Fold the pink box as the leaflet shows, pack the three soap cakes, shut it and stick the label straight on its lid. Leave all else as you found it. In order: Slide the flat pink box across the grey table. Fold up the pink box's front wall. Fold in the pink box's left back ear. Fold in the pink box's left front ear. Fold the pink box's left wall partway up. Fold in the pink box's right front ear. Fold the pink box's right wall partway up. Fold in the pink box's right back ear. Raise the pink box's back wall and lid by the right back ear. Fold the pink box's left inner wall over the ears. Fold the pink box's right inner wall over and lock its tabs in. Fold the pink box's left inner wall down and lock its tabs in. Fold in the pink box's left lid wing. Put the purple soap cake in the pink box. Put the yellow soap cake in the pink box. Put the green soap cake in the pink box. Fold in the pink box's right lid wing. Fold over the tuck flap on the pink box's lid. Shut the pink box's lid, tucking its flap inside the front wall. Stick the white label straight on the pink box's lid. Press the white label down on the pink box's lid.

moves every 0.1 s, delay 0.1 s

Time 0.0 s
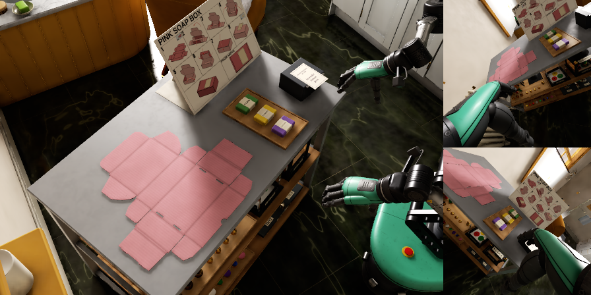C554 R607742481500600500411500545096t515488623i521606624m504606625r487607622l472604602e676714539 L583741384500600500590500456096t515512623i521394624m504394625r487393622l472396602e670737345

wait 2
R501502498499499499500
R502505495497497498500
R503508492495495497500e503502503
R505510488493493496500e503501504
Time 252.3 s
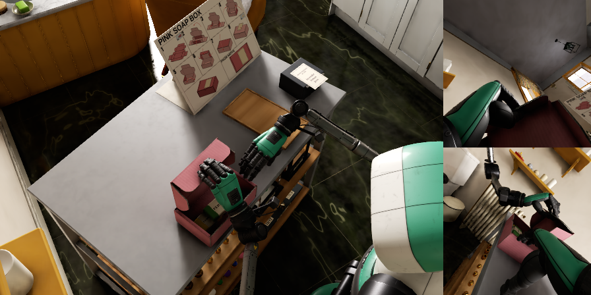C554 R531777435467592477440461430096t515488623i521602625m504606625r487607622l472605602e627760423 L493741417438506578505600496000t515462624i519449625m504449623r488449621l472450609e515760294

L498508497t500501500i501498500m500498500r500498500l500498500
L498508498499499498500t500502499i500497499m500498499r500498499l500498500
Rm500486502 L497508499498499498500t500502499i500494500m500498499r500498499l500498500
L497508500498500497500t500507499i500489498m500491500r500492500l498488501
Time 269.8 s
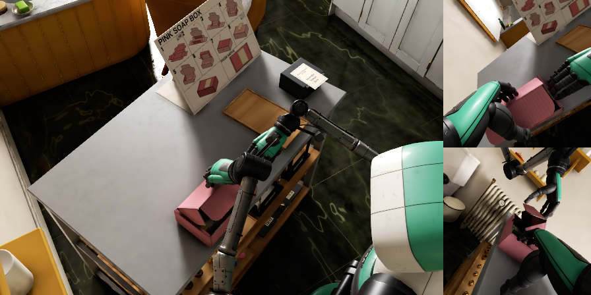C554 R531777435467591477440461430096t515488623i521602625m504606625r487607622l472605602e627760423 L507750405512599499577490437076t514499625i521408625m504408625r487408621l473407608e500733314

hold
Ri501489502 Lm500503501
hold
hold
Lm499502500
hold
Rm501485502
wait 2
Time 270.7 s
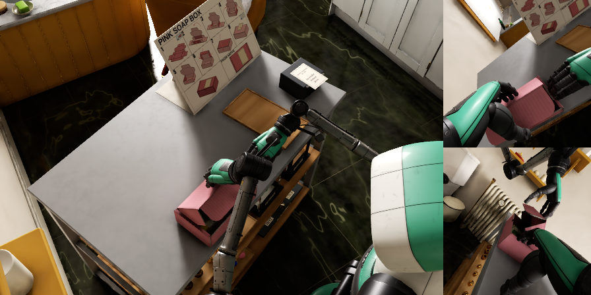C554 R531777435467591477440461430096t515488623i521602625m504606625r487607622l472605602e627760423 L507750405512599499577490437076t514499625i521408625m504408626r487408621l473407608e500733314

L498504501502500501500t501497500i500506501m500500499r500506501l500505501
Ri501489503 L498507502503500503500t501491500i500512501r500511501l500510501
L498510502504500505500t500489500i500513500r500513500l499513501
L498511502505500506500t500490500i500498500r500499500
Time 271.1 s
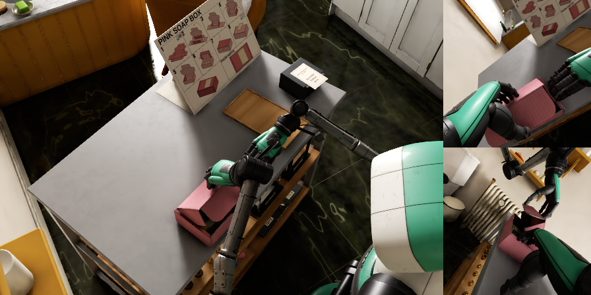C554 R531777435467591477440461430096t515488623i521602625m504606625r487607622l472605602e627760423 L507752406508600503577496437064t515492625i521416626m503408625r487417622l473418610e500735312

L498511502505500507500t500495500i500499500m501501501r500499500l499499499
L498511502506501507500t500497500i500501500m501503501r500499500l500495500
Ri501490502 L497510503506501507500r500501500
L497510503506500507500t500496500i500506500m500504500r500501500l501500500
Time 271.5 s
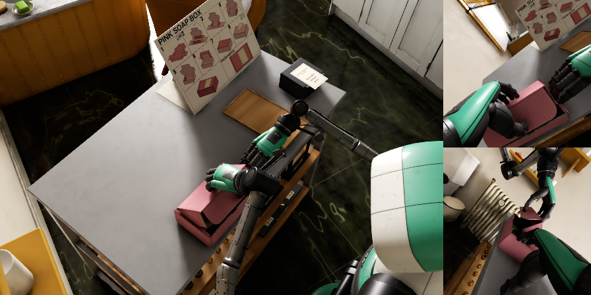C554 R531777435467591477440461430096t515488623i521602626m504606625r487607622l472605602e627760423 L506756406498599511577508436059t515487625i521416626m504410626r487416622l472417609e500737309

Rm500486501 L497511502507500508500t500494499m500504499r500501500l500503500
L498512502507500509500i500504499m500504499
L499513501508500509500t501493499i500504500m500504500l499503500
L499514500509500510500i500504500m500503500r500501500l500503500e501507487
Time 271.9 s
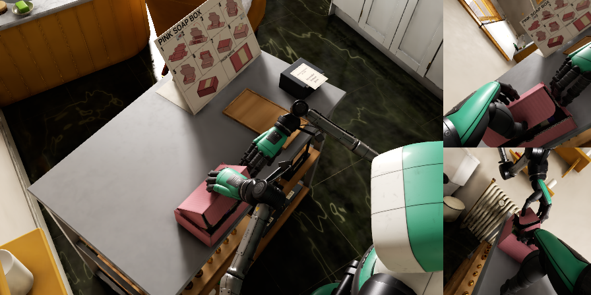C554 R531777435467592477440461430096t515488623i521602625m504606625r487607622l472605602e627760423 L505760407484596522574527439051t515484624i521421625m504415625r487417622l473419609e501741303

L500514499509500510500t501494499i500504500m500503500l500503500e501506488
L501513499508500509500t501494500i500505500m500503500l500503500
Rm501485502 L502513499507500508500r500501500
L502513499506500507500
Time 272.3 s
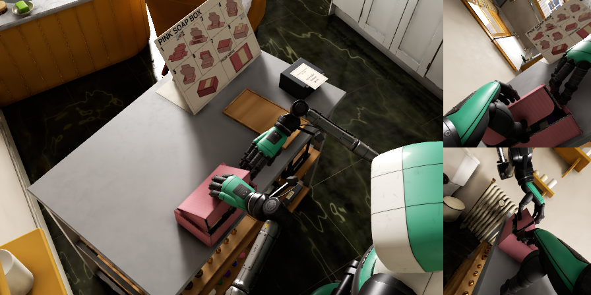C554 R531777435467592477440461430096t515488623i521602625m504606625r487607622l472605602e627760423 L506764406471589534569545443046t515481624i521423625m504419625r488418622l472423609e501744298

L501511499
L501508500499500499500r500501500
L501505500495500495500
L502502498492499491500
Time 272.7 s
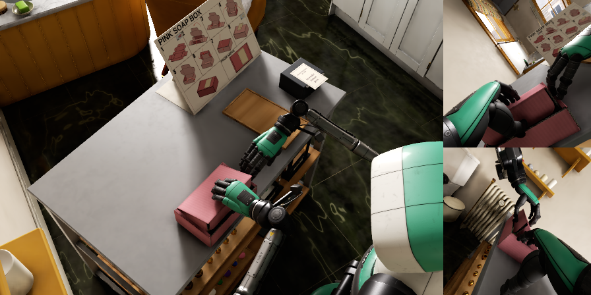C554 R531777435467592477440461430096t515488623i521602625m504606625r487607622l472605602e627760423 L507766406470589535569545443045t515481624i521422625m504419625r488419622l472423609e502745297

L503500497490499489500r500501500
Rm501485502 L505500497490500489500
L506502496492500491500t500496499i500508499m500504499l500503500
L506504495495500493500r500501500e498497502
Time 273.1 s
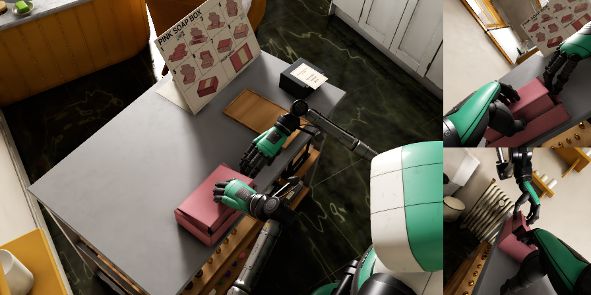C554 R531777435467592477440461430096t515488623i521602625m504607625r487607622l472605602e627760423 L510766403483596523574527439041t516477624i521423625m504418625r488420622l472424609e502744300

L505507495496500495500t499505501i500501500m500506500r500504500l500498500e499498499
L503507497t499506501m499505501
L502504499m499505501
Lm500506500
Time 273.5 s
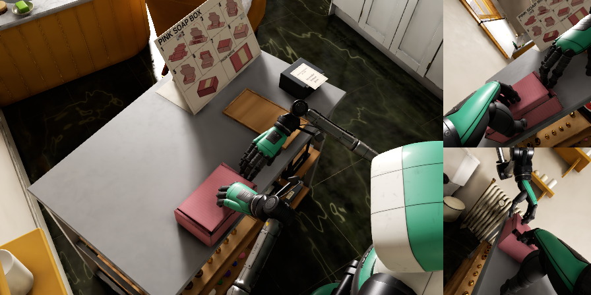C554 R531777435467592477440461430096t515488623i521602625m504607625r487607622l472605602e627760423 L512768401487597520575522438043t515481624i521425625m504422626r488423622l473422609e502744300

hold
L499501501
hold
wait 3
L501503499499500498500
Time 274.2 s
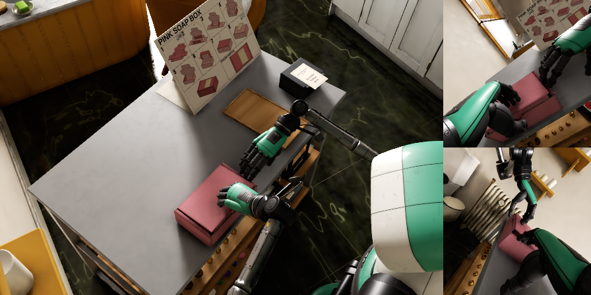C554 R531777435467592477440461430096t515488623i521602625m504607625r487607622l472605602e627760423 L512768401487597520575522438042t515482624i521425625m504426626r488423622l473422609e502744300

L504506497497500497500m500501499
L503507498497500497500
L501506499498500498500m499500499
hold
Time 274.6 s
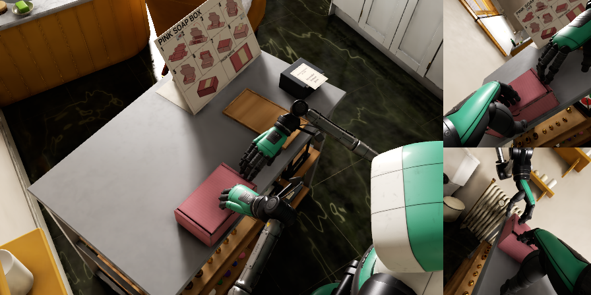C554 R531777435467592477440461430096t515488623i521602625m504607625r487607622l472605602e627760423 L514770400491598517576518438042t515482624i521425625m504425625r488423622l473422609e502745300

hold
hold
Lm500500501
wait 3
Lm501499501
L499503501
Rm501484502 L499505501
hold
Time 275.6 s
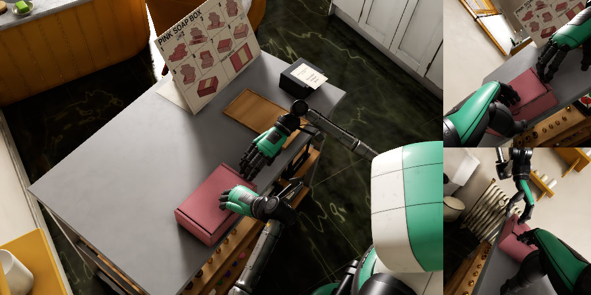C554 R531777435467592477440461430096t515488623i521602625m504607625r487607622l472605602e627760423 L514770400491598516576518438042t515482624i521425625m504425625r488423622l473422609e502745300

L499503502
L499504502m500498500
hold
L499504501
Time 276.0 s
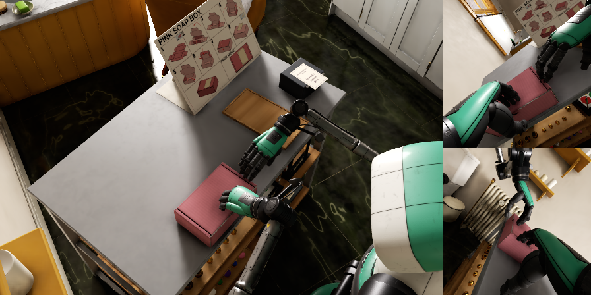C554 R531777435467592477440461430096t515488623i521602625m504607625r487607622l472605602e627760423 L514771400491598516576518438042t515482624i521425625m504425625r488423622l473422609e503745299

hold
L499503501
Lm499499501
hold
Ri500489502
L498503501
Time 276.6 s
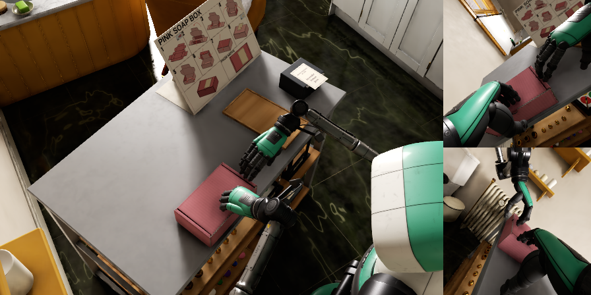C554 R531777435467592477440461430096t515488623i521602625m504606625r487607622l472605602e627760423 L514772400490598517576518437042t515482624i521425625m504424625r488423622l473422609e503745299

L498505501
hold
Lm500498501
L498506501
hold
Lm500498502
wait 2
Rm502484502
Ri501489503
hold
Lm500497502
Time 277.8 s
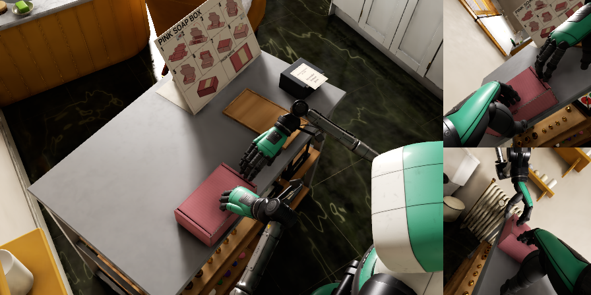C554 R531777435467592477440461430096t515488623i521602625m504607625r487607622l472605602e627760423 L514772400490598517576519438042t515482624i521425625m504425625r488423622l473422609e503745299

hold
Ri501490502
hold
hold
Lm501497503
hold
Lm500496503
L499507501m500496502
hold
hold
L498506501m500496502
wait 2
Ri501489502 Lm500495501
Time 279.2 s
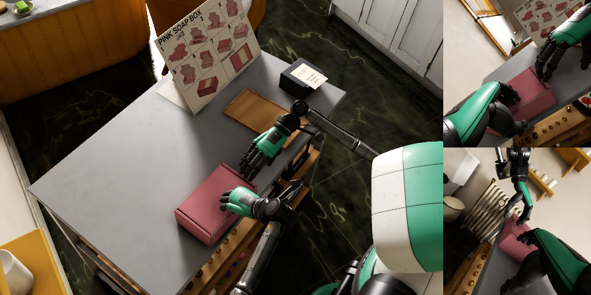C554 R531777435467592477440461430096t515488623i521602625m504606625r487607622l472605602e627760423 L514772400490598517576519438043t515482624i521425625m504424625r488423622l473422609e503745299

hold
hold
L498506501
hold
hold
L498506501
hold
hold
Lm499497502
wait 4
L498507501
hold
L498506501m500497503
Rm502485501
L498507501
L498507501
hold
Rm502485502 Lm500496502
hold
L498506501m500496501
Rm502486502
L498507501
hold
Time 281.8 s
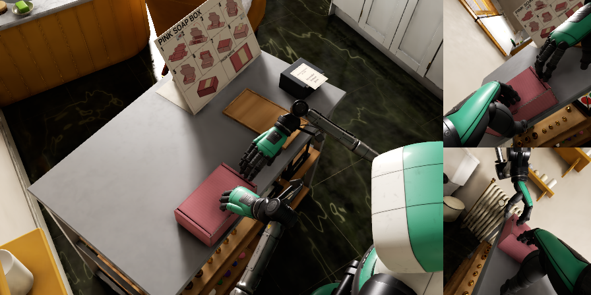C554 R531777435467592477440461430096t515488623i521602625m504606625r487607622l472605602e627760423 L514772400490598517576519438043t515482624i521425625m504424625r488423622l473422609e503746299

hold
L498506501
hold
Lm501497502
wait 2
Rm502487502
Lm500496502
Ri500489503m502487503
hold
Rm501487503
hold
